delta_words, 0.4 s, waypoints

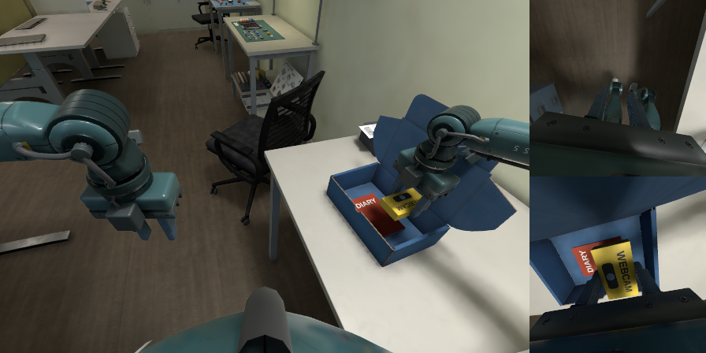R 332 442 370, 0 100 0, 36 1 -93, 55. L -177 347 226, 0 100 5, 100 0 0, 34. Base. Head 0 44. Camera 563, 0 70 72, 100 0 0

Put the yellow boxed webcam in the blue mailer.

R left 2 down 30 close 2 L right 0
